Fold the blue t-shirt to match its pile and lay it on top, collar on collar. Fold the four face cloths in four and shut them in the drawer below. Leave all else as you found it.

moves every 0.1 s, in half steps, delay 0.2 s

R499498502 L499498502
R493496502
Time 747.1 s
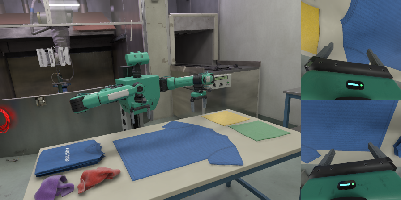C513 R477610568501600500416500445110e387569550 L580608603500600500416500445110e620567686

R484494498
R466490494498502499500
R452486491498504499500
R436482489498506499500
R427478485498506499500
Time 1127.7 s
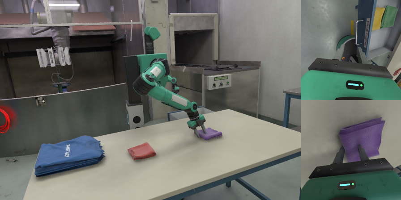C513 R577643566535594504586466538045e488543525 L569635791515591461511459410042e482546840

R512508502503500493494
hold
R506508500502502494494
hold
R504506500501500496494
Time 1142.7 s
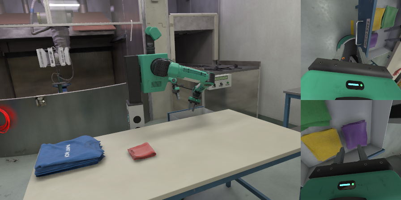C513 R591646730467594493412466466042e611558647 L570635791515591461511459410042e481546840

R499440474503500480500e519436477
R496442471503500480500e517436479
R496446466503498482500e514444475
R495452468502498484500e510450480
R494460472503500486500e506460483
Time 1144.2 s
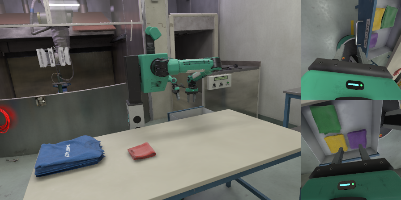C513 R590624716494600497407493464050e618533634 L570635791515591461511459410042e481546840

R526490424503500499500
R530488415
R530486411501500498500
R528486410500502496500e494476414
R524488409e489476415
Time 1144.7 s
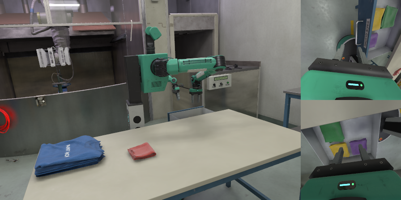C513 R598621696495600499407495464050e619529613 L570635791515591461511459410042e481546840

R524488409501500498500e484478413
R522490408501500498500e479482409
R522490408
R520490407501500498500
R519492409501500496500
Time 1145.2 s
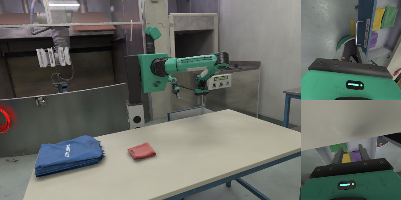C513 R605618671498600499406498465050e613523588 L570635791515591461511459410042e482546840

R518494408
R516496406499502497500
R515498405e448492416
R510498405e443496419
R506498406500500500500e433518412
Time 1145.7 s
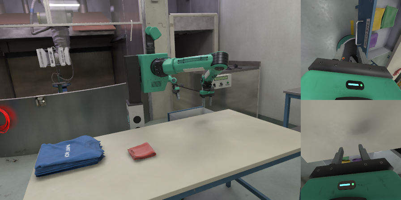C513 R610617646500600500406500466050e601522563 L570635791515591461511459410042e481546840

R502498404e426524414
R496500404
R492500407e418520428
R490500408e409530429
R486498407e406522437
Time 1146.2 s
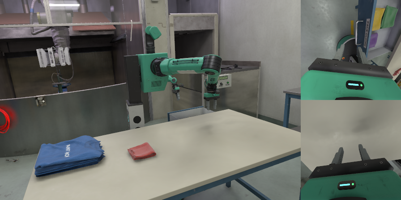C513 R610617621500600500406500466050e580526540 L570635791515591461511459410042e482546840

R482498406e405512445
R477498408e404510453
R472500410
R469498411
R464498414
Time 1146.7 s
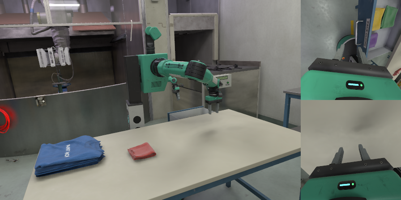C513 R605617596500600500406500466050e552531525 L570635791515591461511459410042e482546840

R459498416
R451500421e389520484
R443500425e388520492
R434500430499500504500e394514498
R429500434495500507500e401508503
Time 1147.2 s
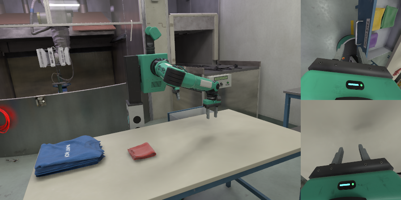C513 R593617573500600500406500466050e521536519 L570635791515591461511459410042e482546840

R427500438495500507500e405506509
R426500440497500507500e407502514
R421502442497500507500e406494518
R421502444495500507500e411490522
R420502446495500507500e414486525
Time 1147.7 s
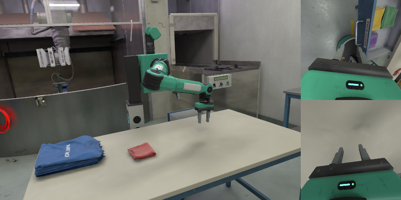C513 R574618556494600498406494465050e494537522 L570635791515591461511459410042e482546840

R420502446497500507500e417482528
R417502449497500507500e423482533
R416504451497500507500e425474534
R414504455496500505500
R414504457495500507500e453434529
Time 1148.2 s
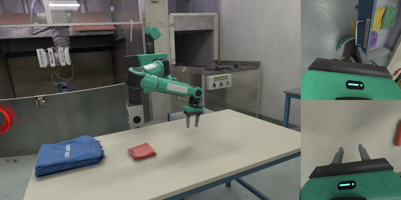C513 R552619542488599495407487466050e472532531 L570635791515591461511459410042e482546840

R412506460495500509500e478400519
R411508464493498508500e503386516
R409510470492498510500e517388513
R409512474492498510500e533398508
R408516478490500509500e545408504
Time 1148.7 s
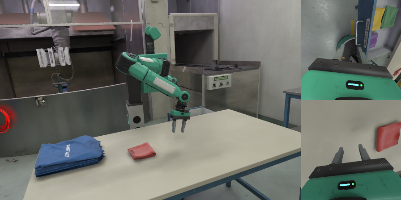C513 R527621532480597489409478466050e467508537 L570635791515591461511459410042e482546840

R406520482490498509500e556424500
R406522488492498510500e558442494
R409520491493498508500e559460490
R419518495493498508500e552476488
R430516497493500506500e526494493
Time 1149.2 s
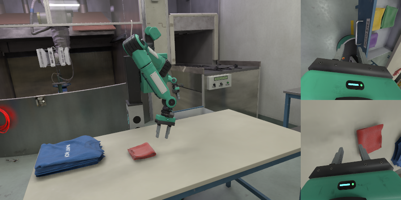C513 R503627528473594481412468466050e481489536 L570635791515591461511459410042e482546840

R449512498494500504500
R466508500497500503500
R483504500
hold
R500500500
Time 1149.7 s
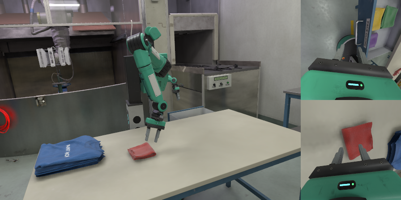C513 R490630527469592477413463467050e483489535 L570635791515591461511459410042e482546840

hold
hold
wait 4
R498506499
R496512500
R494518500500498500500
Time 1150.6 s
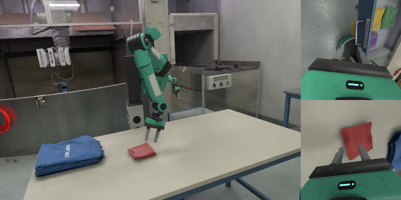C513 R490631527469592477413463467050e483490535 L570635791515591461511459410042e482546840

R494526500
R491534501500498500500
R491536501
R491534501500498500500
R491528501
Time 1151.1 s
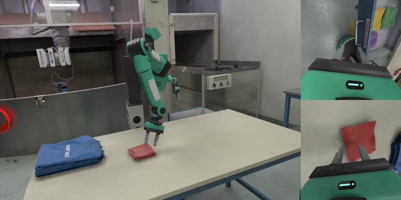C513 R489638527469592477414463466050e482497532 L570635791515591461511459410042e482546840

R493520502500498500500
R496514500
hold
R498504499
hold
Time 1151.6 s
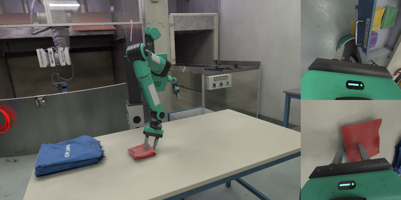C513 R488643528470592476414463465050e482502531 L570635791515591461511459410042e482546840

hold
R491508496500500500497e491508501
R483512494e491514501
R479514492e496514499
R476516489e499514497
hold
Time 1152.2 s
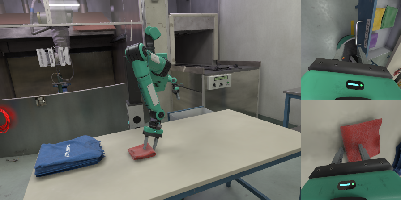C513 R487643528472593477413466464050e480502532 L570635792515591460511459410042e482546840

hold
R476514489
hold
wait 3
R476514489496500511494
hold
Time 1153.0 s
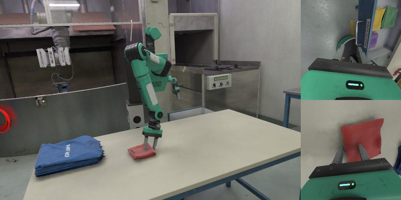C513 R487643528474594478412468464048e479502532 L570635791515591460511459410042e482546840

R480514490496500509494
hold
R489510494498500506494
hold
R494510493499498504494
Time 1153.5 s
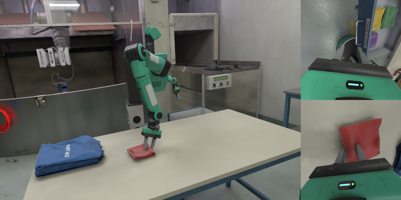C513 R485644527472593477413465465030e479502532 L570635791515591461511459410042e482546840

hold
R495508496499500504494
hold
R497506497500500500494
hold
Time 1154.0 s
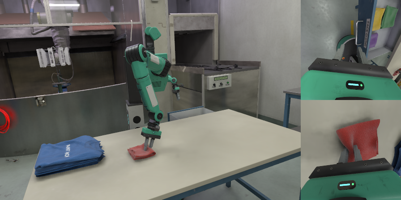C513 R484644527469592476414462465020e480503531 L570635791515591461511459410042e482546840

R499506497500500500494
hold
R503508499501500498495
hold
R503508499503500497495
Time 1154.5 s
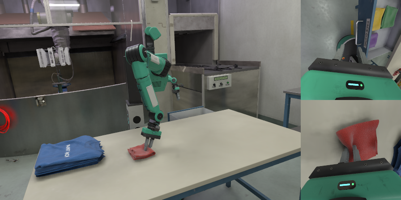C513 R484644527469592475414461466013e480503531 L570635791515591461511459410042e482546840

R503508499503498497504
Re483508504
R503508499501500498500e463512512
Re452518518
R501502498
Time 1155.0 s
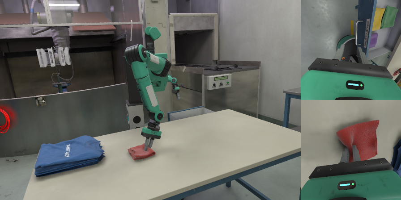C513 R484644526468592476415461465012e477504532 L570635791515591461511459410042e482546840

R499494497
R495480496
R492460493
R486444491501500498500
R483432489501502496500e490426537
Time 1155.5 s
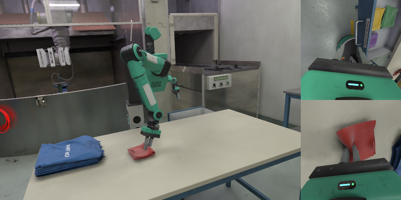C513 R483640526469592476414462465012e474499535 L570635791515591461511459410042e482546840

R482424487502500494500e494418545
R482424485503500493500e512414543
R492426482503500493500
R505428481504500491500
R525436479504500491500
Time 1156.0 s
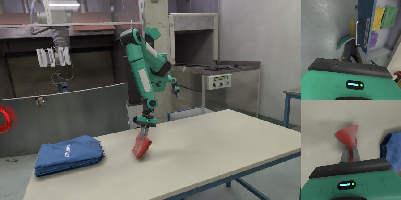C513 R479620522474594478412467465012e477477546 L570635791515591461511459410042e482546840

R550450480503500493500
R567464482503500493500
R573472487503500493500
R576478490503500493500
R579484496503500493500e585482502
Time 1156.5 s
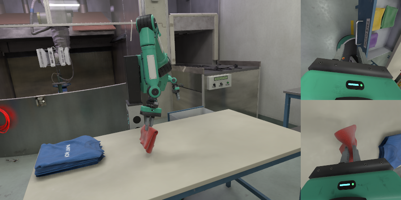C513 R493607517480596481410474464012e502463547 L570635791515591461511459410042e482546840

R578488502503498493500e566488506
R576492507e544490508
R576496514502500494500e523494507
R576496518e511496504
R576496520501500496500
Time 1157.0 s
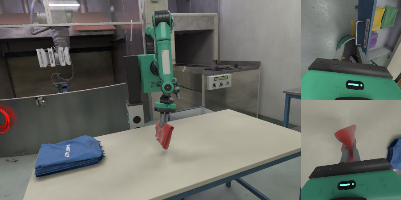C513 R515604519485597483409479464012e519460549 L570635791515591461511459410042e482546840

R576498518501500496500
R576500520501500496500
R575500522501500496500
R574498524501500496500
R574498524502500494500
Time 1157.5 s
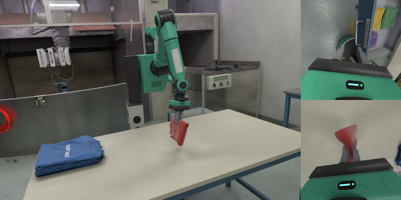C513 R536603524487598484409482464012e523460549 L570635791515591461511459410042e482546840

R574500526
R573500528501498496500
R575500528501498496500
R574500530
R571498533500500496500
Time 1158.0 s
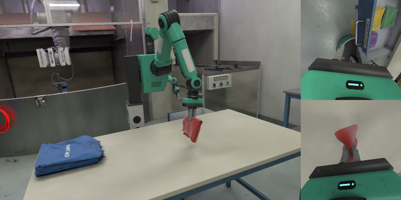C513 R557603532490598485408485463012e529462547 L570635791515591461511459410042e482546840

R567498538
R565500544
R564500546
R560500550503500497500
R557500554
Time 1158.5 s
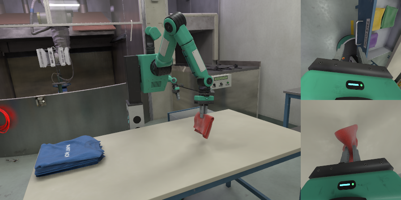C513 R576603543491598485408486463012e537467544 L570635791515591461511459410042e482546840

R553500557
R552500560
R549500561
R547500563501500496500
R544498566e543524499
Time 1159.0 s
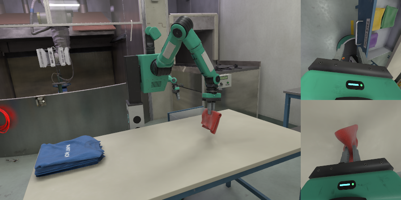C513 R591603558492599486408487463012e546474541 L570635791515591461511459410042e482546840

R540498569
R538500570501498498500
R535500571
R531500571501500496500e555516519
R526498574e559508531
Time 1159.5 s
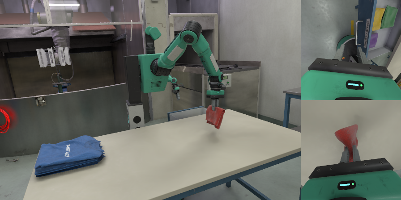C513 R602603577493599486408488463012e559481542 L570635791515591461511459410042e482546840

R520498578e561504536
R515498578e561500542
R509500578e560496550
R504500579
R500500579e553504548
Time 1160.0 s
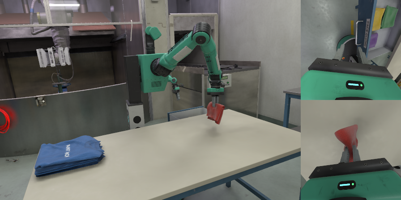C513 R608603598494599486408489463012e575481553 L570635791515591461511459410042e482546840

R497498580e549518535
R494498579e546524532
R493500576e545526534
R489500573e542524537
R489498564e537524533
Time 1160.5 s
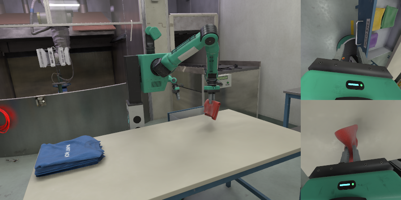C513 R608603620494599486408490463012e589485565 L570635791515591461511459410042e482546840

R490498550e529522524
R492500533e520512520
R493500519e513504518
R495498507
hold
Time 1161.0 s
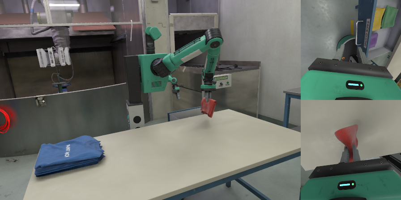C513 R606603633494599486407490463012e595488571 L570635791515591461511459410042e481546840

hold
hold
hold
hold
R499498497
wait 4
R499498497
R500496494
R502494488500502500500
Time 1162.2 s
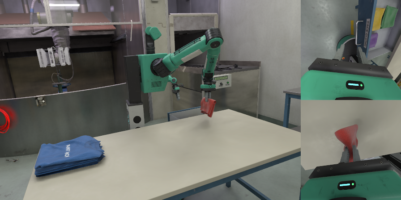C513 R606603633494599486407490463012e595488571 L570635791515591461511459410042e481546840

R505492481500504500500
R507490475501506498500
R509488471501508498500e481492482
R509488465500510500500e478490479
R510484461500512500500e474492473
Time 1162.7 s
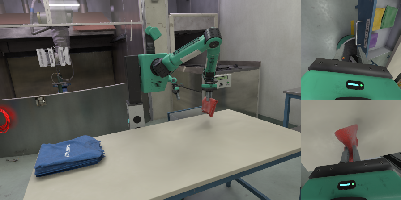C513 R607601628494599487406490468012e592487566 L570635791515591461511459410042e481546840

R510482457500514500500e470494467
R509482452498514499500e468494466
R506482449498516499500e464494465
R505480448500516500500e460494464
R503480446501518498500e457496462
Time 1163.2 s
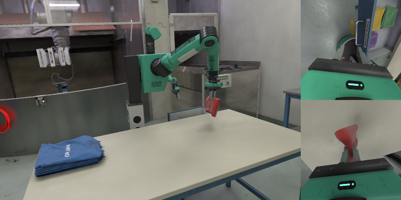C513 R610597616492599488403490479012e582485557 L570635791515591461511459410042e481546840

R500482442498520499500e458498465
R497482441498520499500e454500463
R494484442500522500500e451502465
R490488443500522500500e451506465
R485492443498524499500e453510465
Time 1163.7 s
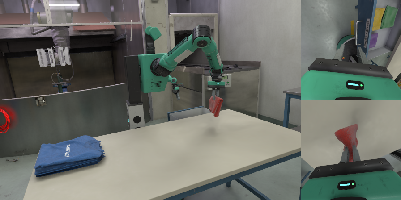C513 R610592601490599490401490497012e569485545 L570635791515591461511459410042e481546840

R480496445498526499500e452516463
R475502448500526500500e449530459
R471510457500526500500e451548456
R470518472497524501500e458572452
R473520488497518501500e469590456
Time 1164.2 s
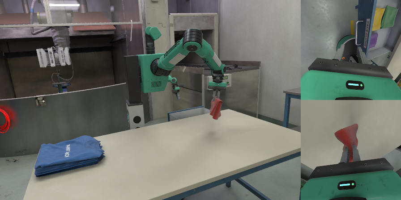C513 R605592587488599493403490520012e554493533 L570635791515591461511459410042e482546840

R479518499500512500500e474598462
R483516504500508500500e478606468
R487514506498506499500e483614477
R489512507498506499500e485604484
R488512508e492582493
